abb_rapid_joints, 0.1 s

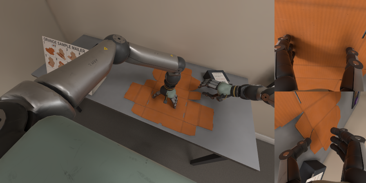R joints 82 41 -115 67 -13 35 66, 692 -172 97, 26 74 -62, 20 58 79, 46, tips 0 -31 144, 23 33 147, 0 33 147, -23 33 147. L joints 83 7 -112 69 -66 1 64, 568 30 17, 1 -1 -100, -1 100 -1, 126, tips 0 75 145, 23 -74 147, 0 -74 147, -23 -74 147. Torso joints 755. Base. Head 24 54. Camera 119 28 692, 53 24 -81, 41 -91 0
T_ROB_R: MoveAbsJ [81.7,41.2,-115.3,67.1,-13.0,35.5,65.7], vmax, fine, tool0;
T_ROB_R: g_MoveTo 46.4;
T_ROB_R: Set_thumb [0.0,-31.4,144.5];
T_ROB_R: Set_index [23.0,32.8,146.5];
T_ROB_R: Set_middle [0.0,32.8,146.5];
T_ROB_R: Set_ring [-23.0,32.8,146.5];
T_ROB_L: MoveAbsJ [83.5,6.7,-111.7,68.7,-66.0,1.2,64.3], vmax, fine, tool0;
T_ROB_L: g_MoveTo 126.1;
T_ROB_L: Set_thumb [0.0,75.3,145.2];
T_ROB_L: Set_index [23.0,-74.5,146.6];
T_ROB_L: Set_middle [0.0,-74.3,146.9];
T_ROB_L: Set_ring [-23.0,-73.6,146.6];
Set_torso [755.0];
Set_base [0.0,0.0,0.0];
Set_head [24.1,54.4];

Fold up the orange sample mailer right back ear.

T_ROB_R: MoveAbsJ [77.8,39.8,-115.8,60.9,-10.1,39.1,64.3], vmax, fine, tool0;
T_ROB_R: g_MoveTo 49.5;
T_ROB_R: Set_thumb [0.0,-34.5,145.2];
T_ROB_R: Set_index [23.0,33.1,146.6];
T_ROB_R: Set_middle [0.0,33.1,146.6];
T_ROB_R: Set_ring [-23.0,33.1,146.6];
T_ROB_L: MoveAbsJ [82.4,6.6,-112.2,68.0,-64.9,1.1,63.7], vmax, fine, tool0;
T_ROB_L: g_MoveTo 117.1;
T_ROB_L: Set_thumb [0.0,55.8,151.2];
T_ROB_L: Set_index [23.0,-64.9,150.1];
T_ROB_L: Set_middle [0.0,-68.3,148.1];
T_ROB_L: Set_ring [-23.0,-70.8,148.0];
Set_torso [753.6];
Set_base [-0.1,-0.1,0.0];
Set_head [23.9,54.4];
